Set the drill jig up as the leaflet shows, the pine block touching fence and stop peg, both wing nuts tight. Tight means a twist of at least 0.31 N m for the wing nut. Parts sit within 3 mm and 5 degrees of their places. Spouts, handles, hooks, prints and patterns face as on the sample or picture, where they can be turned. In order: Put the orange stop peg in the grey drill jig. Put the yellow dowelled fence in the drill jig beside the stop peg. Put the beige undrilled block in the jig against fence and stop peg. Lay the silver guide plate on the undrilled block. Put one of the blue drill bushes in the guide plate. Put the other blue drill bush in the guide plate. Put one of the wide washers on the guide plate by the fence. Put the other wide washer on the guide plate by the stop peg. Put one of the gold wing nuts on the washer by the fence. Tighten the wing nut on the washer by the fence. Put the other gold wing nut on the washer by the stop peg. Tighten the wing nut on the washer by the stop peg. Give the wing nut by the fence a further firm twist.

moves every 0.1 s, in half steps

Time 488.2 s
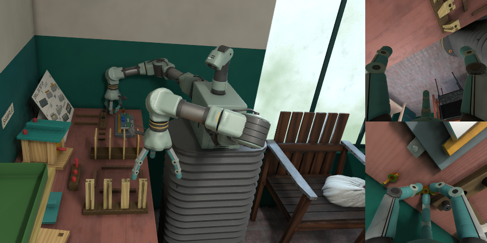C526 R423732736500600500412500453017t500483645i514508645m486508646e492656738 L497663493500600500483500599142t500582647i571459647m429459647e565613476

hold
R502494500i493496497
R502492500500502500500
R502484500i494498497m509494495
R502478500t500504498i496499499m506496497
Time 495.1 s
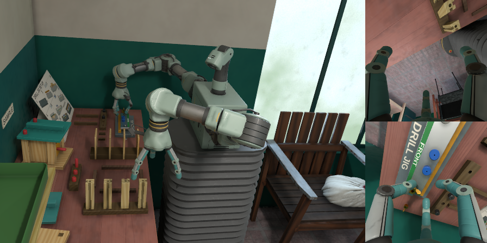C526 R438717709500600500400500493047t500469647i527516646m473516647e499650742 L497663493500600500483500599142t500582647i571459647m429459647e565613476

R460496512
R470498530
R484498540
R502498544500500500500
R518498542
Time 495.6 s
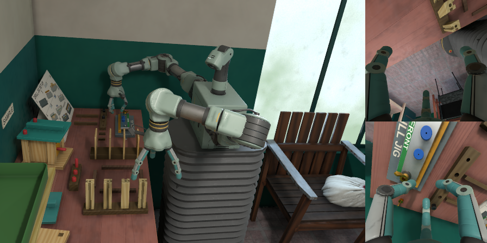C526 R432717714500600500400500493047t500468647i527516646m473516647e497650741 L497663493500600500483500599142t500582647i571459647m429459647e565613476

R536498532t500501500
R546498518
R548498498
R542498480t500496501
R528498464
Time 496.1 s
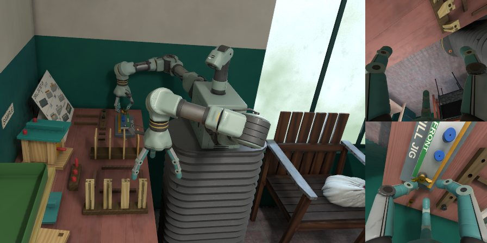C526 R441717718500600500400500493045t500471646i527516646m473516647e505652745 L497663494500600500483500599142t500582647i571459647m429459647e565613476

R512498454t500496501
R492498454t500496500
R476498460t500497500
R464498476t500499500
R458498492t500501500
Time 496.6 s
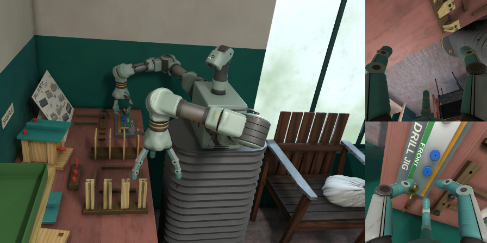C526 R438717709501600500400501493049t500465647i527516646m473516647e499650742 L497663493500600500483500599142t500582647i571459647m429459647e565613476

R460496512t500503500e472486482
R468496528e482490488
R482496542t500505499
R500498546t500506499
R520498544t500506499
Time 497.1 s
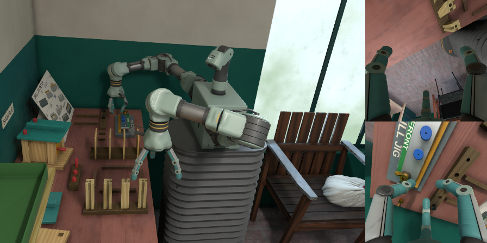C526 R432717715500600500400500493047t500468647i527516646m473516647e497649741 L497663493500600500483500599142t500582647i571459647m429459647e565613476

R536500534
R546500516
R548498498t500498500
R540498478t500496501
R530498464t500495501
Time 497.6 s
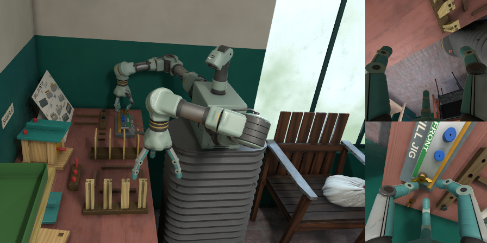C526 R440717718500600500400500493044t500473646i527516646m473516647e505651745 L497663494500600500483500599142t500582647i571459647m429459647e565613476

R512498454t500494501
R494498454t500495501
R476498462t500496501
R464498474
R458498494
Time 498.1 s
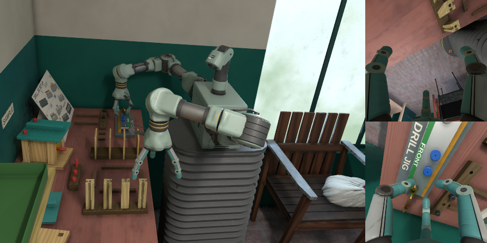C526 R438718709501600500400501493049t500465647i527516646m473516647e499650742 L497663493500600500483500599142t500582647i571459647m429459647e565613476

R458496512t500502499
R468498530t500504499
R482498540t500506499
R502498546
R518498544t500506499
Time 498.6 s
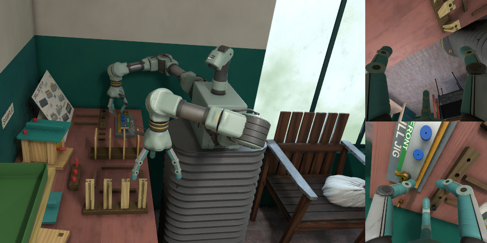C526 R432718715501600500400500493047t500468647i527516646m473516647e497650741 L497663493500600500483500599142t500582647i571459647m429459647e565613476

R536498534
R546498518
R548498498t500498500
R542498478t500496501
R528498462t500495501
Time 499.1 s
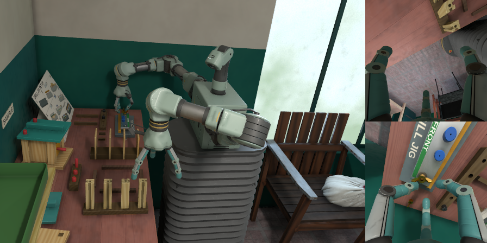C526 R440718719500600500400500493043t500474645i527516646m473516647e505652745 L497663494500600500483500599142t500582647i571459647m429459647e565613476

R512498454t500494501
R492498454t500495501
R476498460t500496501
R464498476
R458498492e460486476
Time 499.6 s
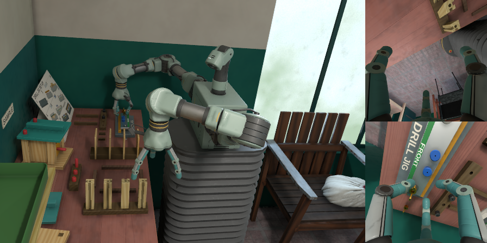C526 R438718709501600500400501493049t500465647i527516646m473516647e499651742 L497663493500600500483500599142t500582647i571459647m429459647e565613476

R460498514t500502500
R466496528t500504499
R484498542t500505499
R500498546t500506499
R520498544t500505499
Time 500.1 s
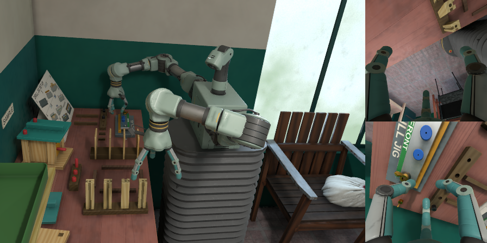C526 R432718715500600500400500493047t500468647i527516646m473516647e497650741 L497663493500600500483500599142t500582647i571459647m429459647e565613476

R536498534t500503500
R546498516
R548498498t500498501
R542500478t500496501
R530500464t500495501
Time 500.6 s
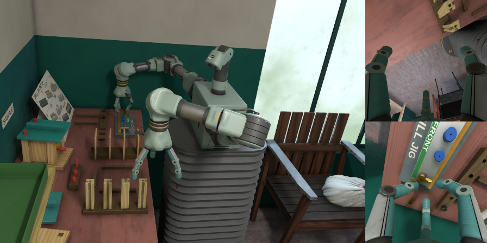C526 R440718718500600500400500493044t500473646i527516646m473516647e505652745 L497663494500600500483500599142t500582647i571459647m429459647e565613476

R512498456t500495501
R494496454t500495501
R476496460
R464498474t500498500
R458498494
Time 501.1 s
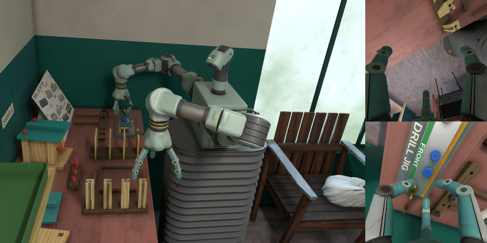C526 R439718709500600500400500493049t500465647i527516646m473516647e499650742 L497663493500600500483500599142t500582647i571459647m429459647e565613476

R458498512t500502499
R468498528t500504499
R484498540t500505499
R504498542t500506499
R518498540t500506499
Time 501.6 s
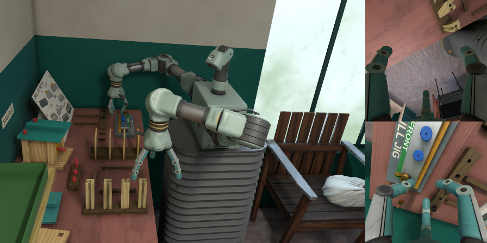C526 R432718713501600500400501493049t500466647i527516646m473516647e497651741 L497663493500600500483500599142t500582647i571459647m429459647e565613476

R518498528
hold
R506498504
Rt500497501
Rt500496501
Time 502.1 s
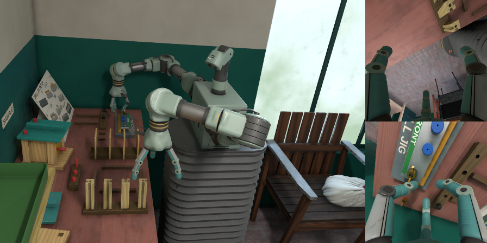C526 R434718718500600500400500493044t500472646i527516646m473516647e499651742 L497663493500600500483500599142t500582647i571459647m429459647e565613476

Rt500495501
R506498502t500495501
R508498506t500495501
R514498508t500495501
R522498510
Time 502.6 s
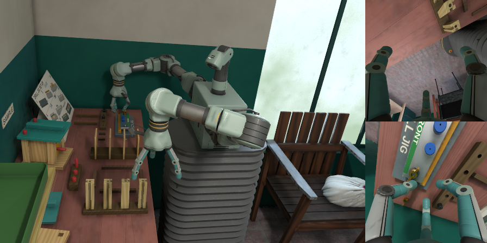C526 R435718719500600500400500493046t500470646i527516646m473516647e500651743 L497663493500600500483500599142t500582647i571459647m429459647e565613476

R532498502t500495501
R538498492
R536498476t500496501
R526498462
R510498454
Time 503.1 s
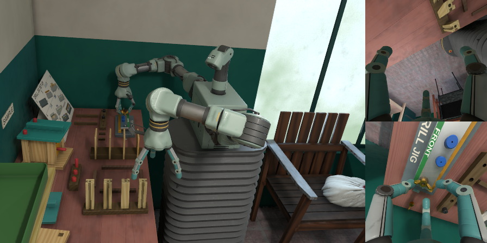C526 R442719716500600500400500493048t500466647i527516646m473516647e505653746 L497663494500600500483500599142t500582647i571459647m429459647e565613476

R490498454t500499500e470484484
R474498464t500501500
R460496480t500503500
R458496498t500505500
R460496516t500506499
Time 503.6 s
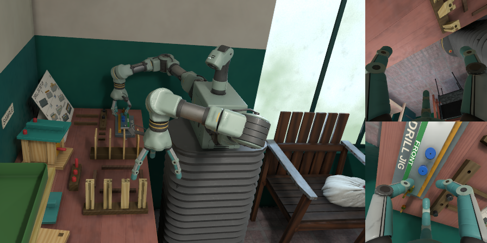C526 R436719709501600500400501493050t500464648i527516646m473516647e498650741 L497663493500600500483500599142t500582647i571459647m429459647e565612476

R474498530t500506499
R490498540t500507498
R502498538
R506498526t500505499
R504496512
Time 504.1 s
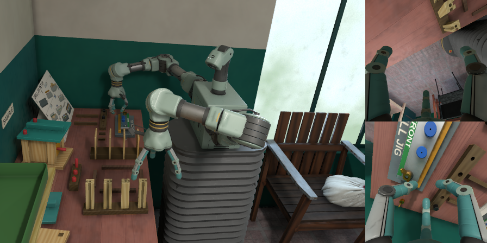C526 R432718715500600500400500493045t500471646i527516646m473516647e498650741 L497663493500600500483500599142t500582647i571459647m429459647e565613476

R500490500t500499500
R498484496
R498476494t500497500
R500476496t500497500
Rt500498501
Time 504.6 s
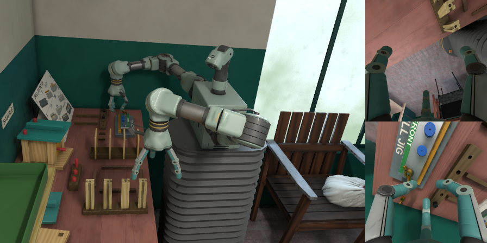C526 R432715716500600500400500493046t500470646i527516646m473516647e497649741 L497663493500600500483500599142t500582647i571459647m429459647e565613476

hold
hold
hold
R502492500t500504500i497498500m504498500
R504486502500498500500t500511500i490494500m510494500
R504482510502486500500t500504499i496498499m505497498
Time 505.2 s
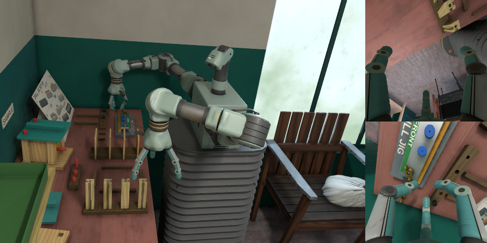C526 R432714716500600500400500493039t500473647i524514647m476514647e497649741 L497663493500600500483500599142t500582647i571459647m429459647e565613476

R508484520504472500500t500503500i498499500m503498499
R510492536506462498500t500501500i499500500m501499500
R514500550508458498500t500506499i495497499m505496499
R516510564508458496500t500503500i498499500m502499500
R518516570508458496500t500501500
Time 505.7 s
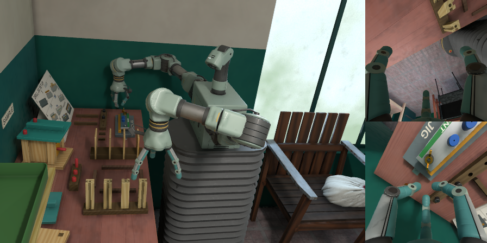C526 R434714727501600506408503462026t500479646i519511646m482510646e501650743 L497663493500600500483500599142t500582647i571459647m429459647e565613476

R520522572508460496500t500503499i496498499m504498499
R520526572508460496500t500501501i498499501m501500501
R518528566506460494500t500502499i498498499m502499499
R514530556506458494500t500499501i500500501m499500501
R512530544506458494500
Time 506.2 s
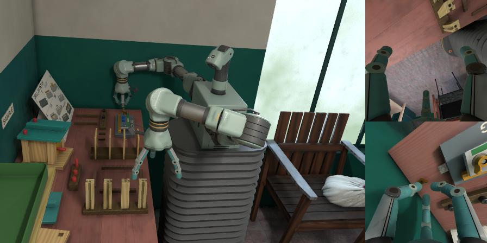C526 R438720741503599511423509436022t500481646i517510646m484510646e506654746 L497663493500600500483500599142t500582647i571459647m429459647e565613476

R510530532508458494500
R506524520508460494500
R504518510506462494500
R502510502504474496500
R502502500502488498500
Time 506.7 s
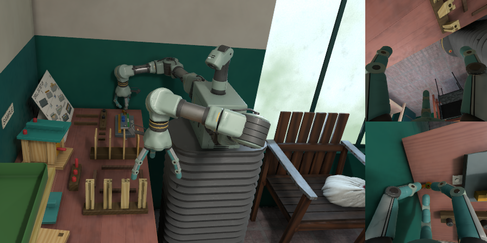C526 R439726746503598517448516416024t500480647i517510647m483510647e506656746 L497663493500600500483500599142t500582647i571459647m429459647e565613476

hold
hold
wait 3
R502508498498502494500
R500518498496504488500
R500524498496504490500
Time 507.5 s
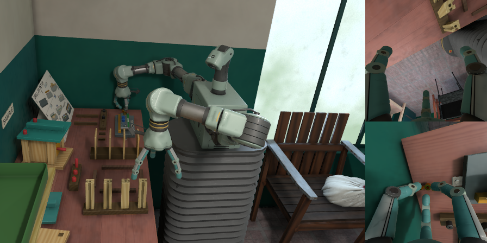C526 R439728746507598516448517417024t500480647i517510647m483510647e504656745 L497663493500600500483500599142t500582647i571459647m429459647e565613476

R500522498e482498490 Le496500500
R502516498
R502508500
hold
hold
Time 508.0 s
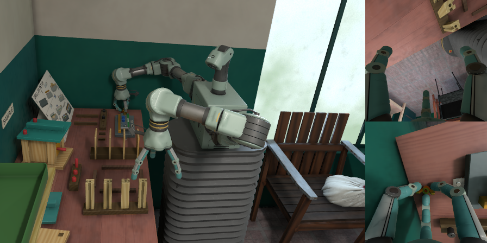C526 R439731746509598515447517417024t500480647i517510647m483509647e502656744 L497663493500600500483500599142t500582647i571459647m429459647e565613476

R502502500m500501500
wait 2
Rt500506499i496498500m504498500
hold
Rt500505500i496498500m504498500
Rt500501500i499500500m501500500
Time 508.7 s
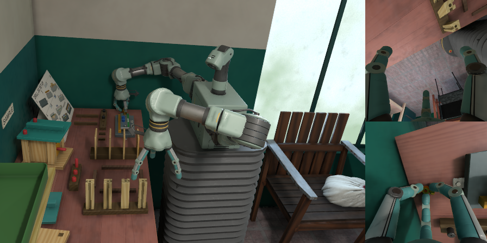C526 R439731746509599515447517417016t500485646i514508646m485508646e502656744 L497663493500600500483500599142t500582647i571459647m429459647e565613476

Rt500503499i496498498m505498498
Rt500506496i492496495m509495495
R504498502i492496495
R504494500t500507497i492497497m509494496
R504486500t500506498i494498498m509494496
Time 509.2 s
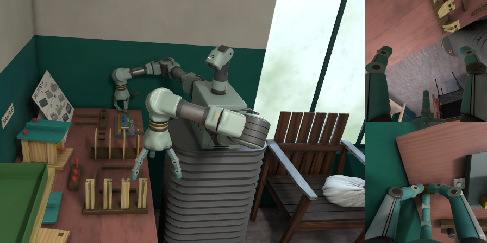C526 R439731746509598515447518417012t500486645i512506644m487508646e502656744 L497663493500600500483500599142t500582647i571459647m429459647e565613476

R502478500
R502472500
R502470500
R502476498
R502484498
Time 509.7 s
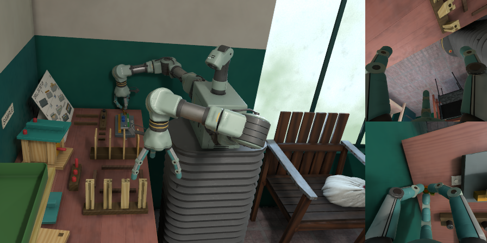C526 R439726746509598515447517417012t500487646i512506645m487508646e503655744 L497663493500600500483500599142t500582647i571459647m429459647e565613476

hold
R502496500
Rm509493494
R502494498
R502480492
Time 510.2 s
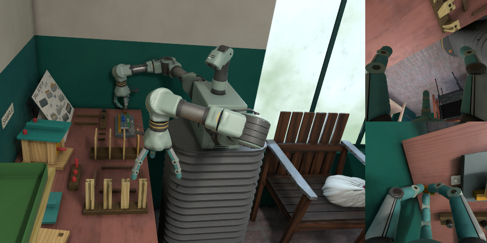C526 R439726746509598515447517417012t500486646i512506645m487507646e503655744 L497663493500600500483500599142t500582647i571459647m429459647e565613476

R504462482
R510446454
R514440424
R519444400
R521454388
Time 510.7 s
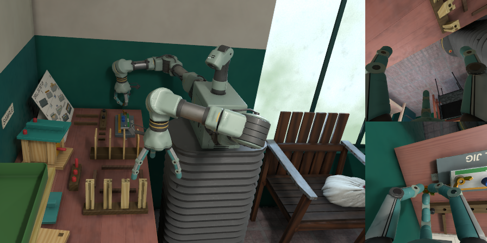C526 R441714731509598515447517417012t500486646i512506645m487507646e503652745 L497663493500600500483500599142t500582647i571459647m429459647e565613476

R523464380
R523474378e464474478
R525482378e458468472
R523488378
R525494376
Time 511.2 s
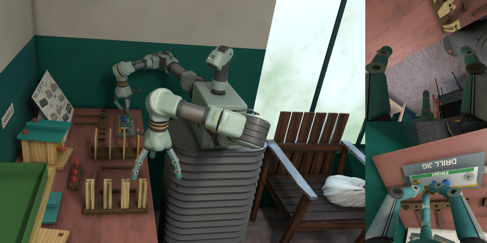C526 R446709705509598516447518417012t500486646i512506645m487507646e495646739 L497663493500600500483500599142t500582647i571459647m429459647e565613476

R523502378
R523516388i494499498m508492495
R519526404
R512532434
R508532464
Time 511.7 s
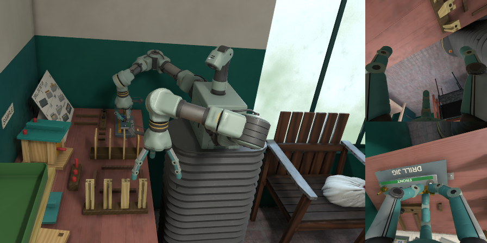C526 R450715679509598516447518417012t500486646i511506645m486506646e482643729 L497663493500600500483500599142t500582647i571459647m429459647e565613476

R504522488
R504508498
R502498500498498500500
Rt499507497m510494495
hold
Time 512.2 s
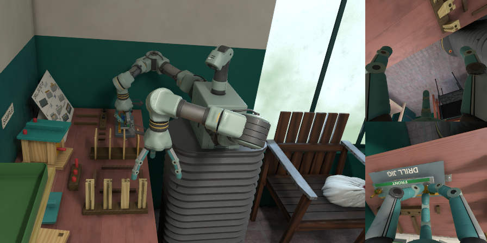C526 R450717678509598515448517416012t500487646i511506645m486507646e481644728 L497663493500600500483500599142t500582647i571459647m429459647e565613476

hold
hold
hold
R500500502
R500502502
R500504502
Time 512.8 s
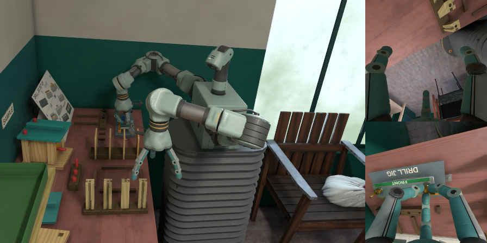C526 R450717678509598515448517417012t500487646i511507646m486507646e481644728 L497663493500600500483500599142t500582647i571459647m429459647e565613476

R500504502
R500506502
R502498500
R502496500
hold
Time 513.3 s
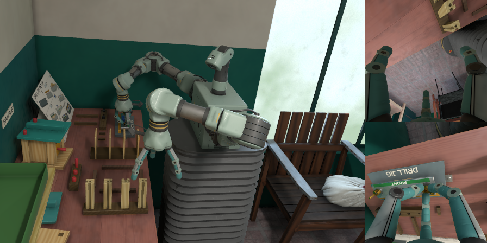C526 R450718678509598515448517417012t500486646i512506646m487507646e481645728 L497663493500600500483500599142t500582647i571459647m429459647e565613476

Rt499507496i495499498m508494495
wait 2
R498498500
R496500500
hold
R498500498
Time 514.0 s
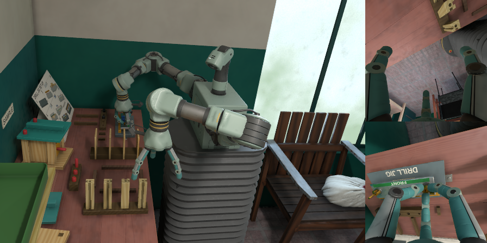C526 R450718678509598515448517417012t500486646i512505646m487506645e481645728 L497663493500600500483500599142t500582647i571459647m429459647e565613476

hold
R500498498
R502498500
hold
R504500502
R502498502
R500498504t499508496i496501498m507495497
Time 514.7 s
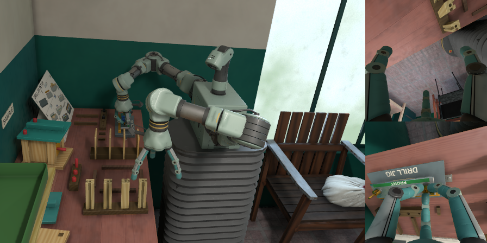C526 R450718678509598515448517417012t500486646i511505646m487506645e481645728 L497663493500600500483500599142t500582647i571459647m429459647e565613476

hold
R498500502
R496500500
hold
R496498498t499507497m508494496
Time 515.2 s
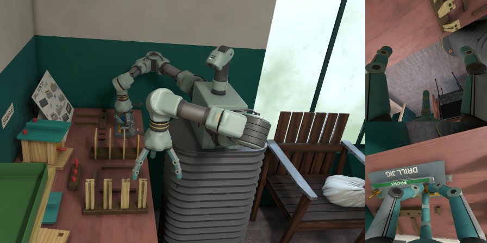C526 R450718678509598515448517417012t500486646i512506645m487506645e481645728 L497663493500600500483500599142t500582647i571459647m429459647e565613476

R498498496
R500498496
R502498498
R504498500
R504498502
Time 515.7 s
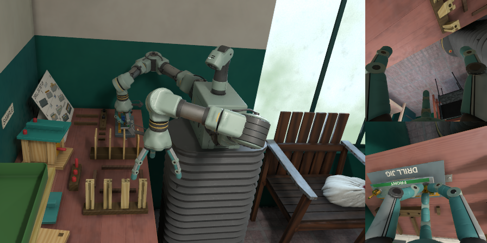C526 R450718678509598515448517417012t500485646i512505645m487505645e481645728 L497663493500600500483500599142t500582647i571459647m429459647e565613476

R504500504t499508496m507495497
R502500504
R500498504
R498498502
R498498500
Rt499507497m508494496
hold
R500500500
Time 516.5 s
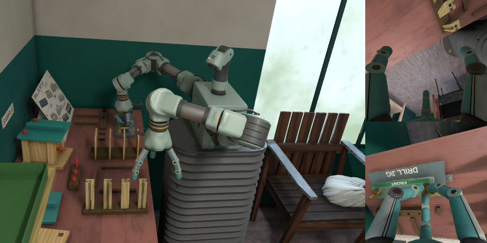C526 R450718678509598515448517417012t500486646i512506645m487506646e481645728 L497663493500600500483500599142t500582647i571459647m429459647e565613476

hold
hold
R500500500
R500502500
R500506500
R500508500
R500498500
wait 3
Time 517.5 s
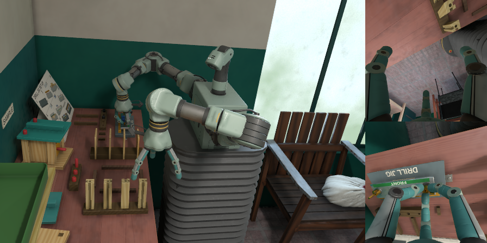C526 R450718678509598515448517417012t500486646i512506645m487506646e481645728 L497663493500600500483500599142t500582647i571459647m429459647e565613476

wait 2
R498500502
R496500502
R496500500
R496500498
R498500498
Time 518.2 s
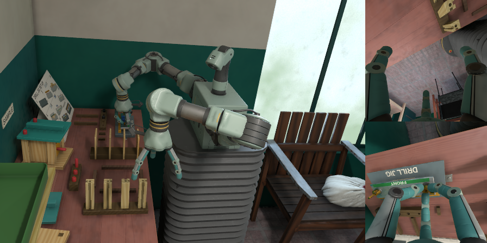C526 R450718678509598515448517417012t500485646i512505645m487505646e481645728 L497663493500600500483500599142t500582647i571459647m429459647e565613476

R502500496
R504500498
R504500500
R504500502
R504500504
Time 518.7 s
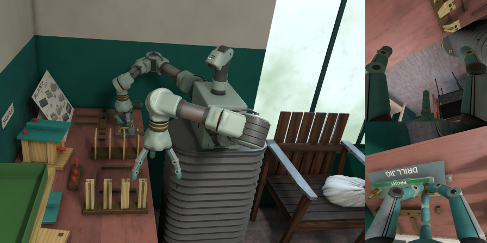C526 R450718678509598515448517417012t500486646i512505645m487506646e481645728 L497663493500600500483500599142t500582647i571459647m429459647e565613476

R502500506
R498500506
R496500502
R494500500
R494500498
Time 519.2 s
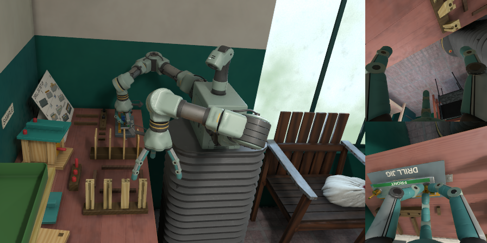C526 R450718678509598515448517417012t500486646i512506645m487506646e481645728 L498663493500600500483500599142t500582647i571459647m429459647e565613476

R496500496t499507496i496500499m509494495
R498500496
R502500496
R504500498
R506500500t499509496i496502499m507496496
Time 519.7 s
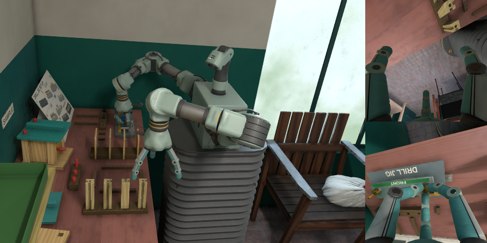C526 R450718678509598515448518417012t500485646i512504645m487505645e481645728 L497663493500600500483500599142t500582647i571459647m429459647e565613476

R506500504
R504500506
R502500506
R498500504
R498500502
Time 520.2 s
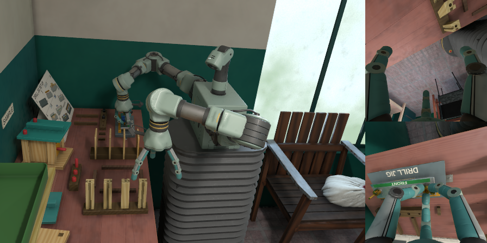C526 R450718679509599515448517416012t500487645i512506646m487507645e481645728 L497663493500600500483500599142t500582647i571459647m429459647e565613476

R498500498
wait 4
R500502500
R500506500t499507497i495500499m508494496
R500508500
R500498500
